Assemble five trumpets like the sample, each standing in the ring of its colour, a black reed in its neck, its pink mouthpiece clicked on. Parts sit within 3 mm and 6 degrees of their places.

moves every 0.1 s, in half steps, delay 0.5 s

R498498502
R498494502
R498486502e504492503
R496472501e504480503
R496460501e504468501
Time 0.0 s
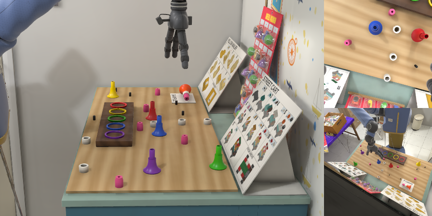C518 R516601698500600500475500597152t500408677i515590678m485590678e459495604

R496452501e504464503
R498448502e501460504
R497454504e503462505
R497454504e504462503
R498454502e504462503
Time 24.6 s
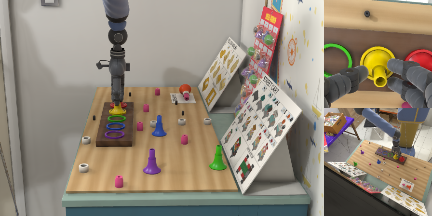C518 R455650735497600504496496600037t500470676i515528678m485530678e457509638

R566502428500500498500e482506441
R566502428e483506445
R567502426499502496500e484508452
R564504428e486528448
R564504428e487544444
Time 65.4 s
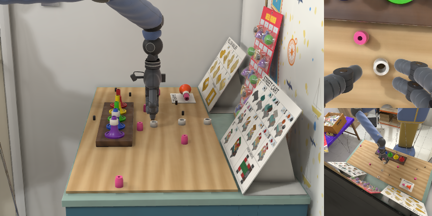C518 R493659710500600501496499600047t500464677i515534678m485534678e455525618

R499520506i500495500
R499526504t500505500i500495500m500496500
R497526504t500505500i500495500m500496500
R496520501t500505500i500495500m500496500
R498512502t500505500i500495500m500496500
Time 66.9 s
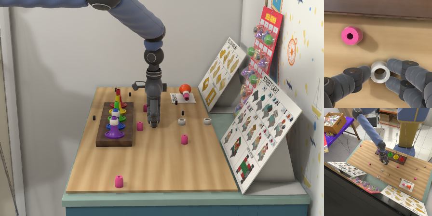C518 R494667710500600502497498600022t500478677i515523679m485522678e455531620

R466440505t500507498
R443432507
R427428509t500508497
R419428508t500509497i500492498m500494498e487462483
R418432510498498502500t500510497i500491498m500493498e489460485
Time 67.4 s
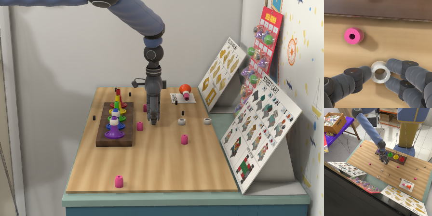C518 R492661711500600502497498600020t500479676i515522678m485522678e455527619

R422444510e491470492
R429460510i500491497e493482492
R442476506
R454488505
R469496504
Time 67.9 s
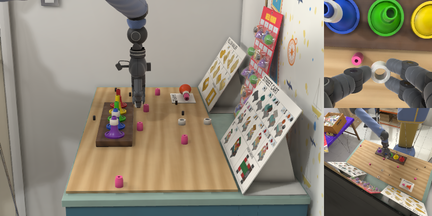C518 R474643712501600502496498600019t500480677i515521678m485522678e451517613

R481498504
hold
hold
hold
R485508501502500502500
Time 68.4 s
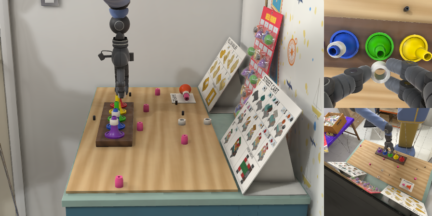C518 R461638713501600502496498600019t500480677i515521678m485522678e450514612

R476516499504500503500
R480518498
R490512500
R495512503
R497514504
R498522502e503514505
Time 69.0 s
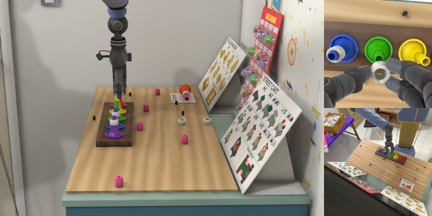C518 R458639713499600502496498600019t500480677i515521678m485522678e450516611

R498528500e503512505
R498528502e504518503
R498524502
R498512502
hold
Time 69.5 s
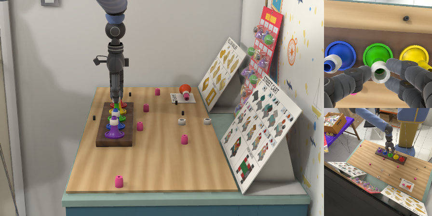C518 R457644713499600503496497600019t500480677i515521678m485522678e451519611

hold
hold
hold
R498500500
hold
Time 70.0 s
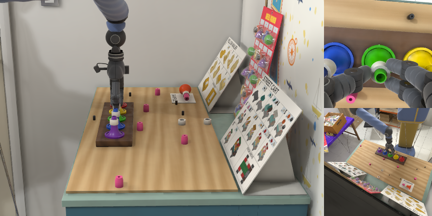C518 R457650713499600503496497600019t500480677i515521678m485521678e452521612

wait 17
Rt500506498i500495499m500496499
R498498502t500501500i500499500m500499500
R498496502t500499500i500501500m500501500
R498492502t500498500i500502500m500503500
R498478502t500497500i500503500m500504500
R502462502t500493500i500506500m500506500
R522454504t500487500i500511500m500511500
R546460505i500509499m500508500
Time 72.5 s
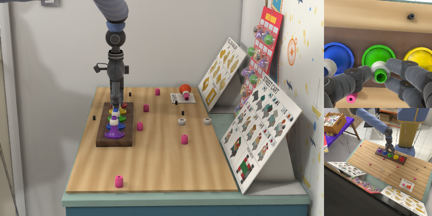C518 R457650713499600503496497600021t500479677i515522679m485522678e451521612

R576480506t500494499e503488513
R599502506498500500500e511498527
R609520506e515512534
R607530506e517520536
R605534506
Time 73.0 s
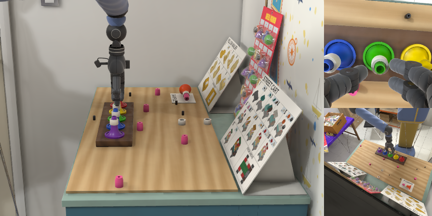C518 R460643713499600503496497600041t500468677i515531679m485532678e450517611

R605534506499500496500
R605534506
R603534505e521524557
R595532505
R580526507
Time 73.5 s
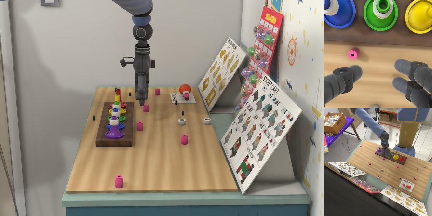C518 R487646715498600502496497600047t500464676i515534678m485534678e454519620

R557524502
R536522501
R516512501
R504504503498500498500
R498498502
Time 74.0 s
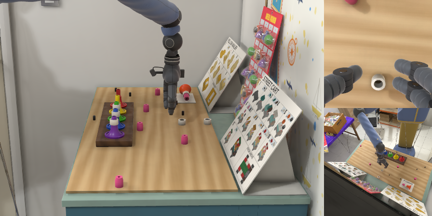C518 R515656716498600502496498600047t500464676i515534678m485534678e459525634

hold
hold
hold
R497508504t500504500i500495500m500495500
R497518504
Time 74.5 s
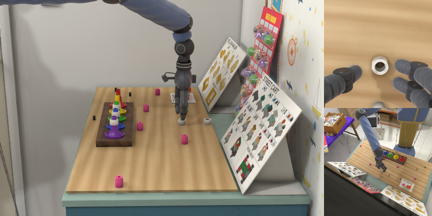C518 R522660717499600502496498600047t500464676i515534678m485534678e460528638

R497524504500502498500t500504500m500495500
R500522502t500504500i500496500m500495500
R498520502500500500500t500504500i500496500m500495500
R496514501t500504500i500496500m500495500
Rt500504500i500496500m500495500
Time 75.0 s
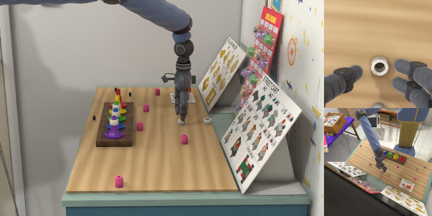C518 R522662717499600501496499600041t500467676i515531678m485531678e460530638

R498498500t500504500i500496500m500495500
Rt500504500i500496500m500495500
Rt500504500i500496500m500495500
Rt500501500i500496500m500495500
Ri500499500m500498500
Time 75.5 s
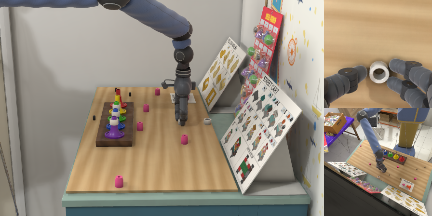C518 R522667717500600502497498600029t500473676i515525678m485524678e461533639

R498494502t500505498i500498499m500497498
R495482503t500509497i500495498m500495497e501490506
R489468504t500510497i500494498m500493497
R469458510i500494498
R446456515
R424456523i500493498
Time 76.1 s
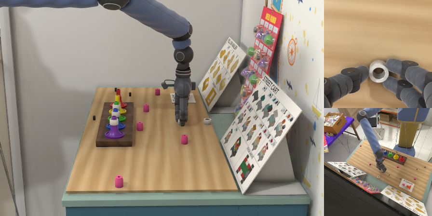C518 R522667717500600502497498600022t500475677i515521678m485519679e461533639

R406456531e493478482
R399456532e493474484
R399456532
R397458532
R397458534
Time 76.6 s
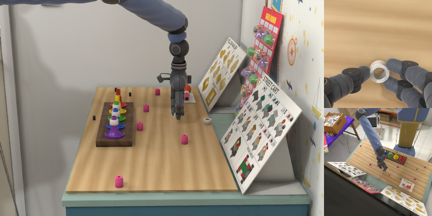C518 R514659719500600502497498600020t500478676i515521678m485519678e459526634

R397458532e498480502
R399460532e499478506
R410462530e500482510
R421468526e501488506
R437480519500500502500e501492506
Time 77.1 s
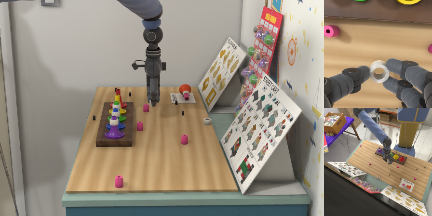C518 R488648727501600502497498600020t500478676i515521678m485519678e457520630

R454488515
R471494512
R482498508
hold
hold
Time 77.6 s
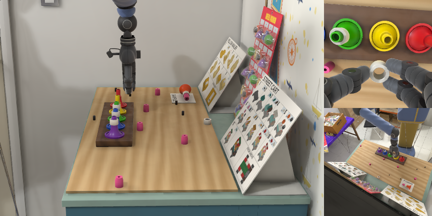C518 R464638734501600502497498600020t500478676i515521678m485519678e457514632

hold
R485508501498500502500
R477518503495500503500
R483520505495500503500
R493514503
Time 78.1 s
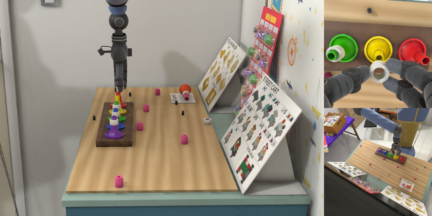C518 R459638736500600502497498600020t500478676i515521678m485519678e457514633

R496512501
R496514501
R498520502
R498526502
R498528502
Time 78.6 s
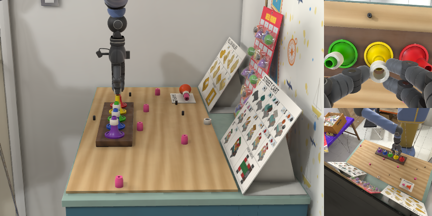C518 R456642736498600499497501600020t500478676i515521678m485519678e458517636

R498524502
R498514502
R498504502
hold
hold
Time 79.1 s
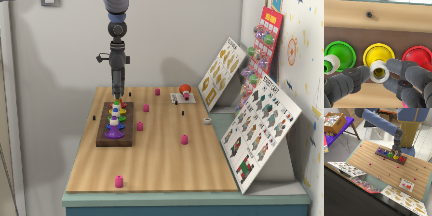C518 R456648736498600499497501600020t500478676i515521678m485519678e459521637

R498498502t500507498i500495499m500495499
R498496502t500502500i500498500m500498500
Rt500499500i500501500m500501500
R498492502t500498500i500502500m500502500
R498478502t500497500i500503500m500503500e498484500
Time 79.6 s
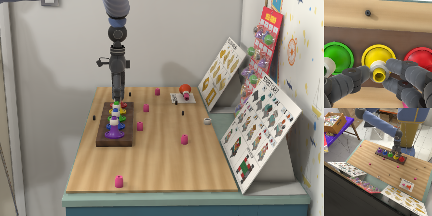C518 R456650736498600499497501600020t500477676i515521678m485518678e460523637

R500464500t500496500i500504500m500504500
R517456497t500490500i500511500m500513500
R536456493
R566472489
R589492484500498500500e496498489
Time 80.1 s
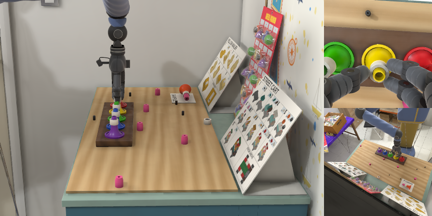C518 R456649736498600499497501600025t500475677i515523678m485521678e459521637

R600508482500498498500e498504489
R600514482e501510496
R597518484500500498500e504516503
R597520484e505518507
R595520483e506518511
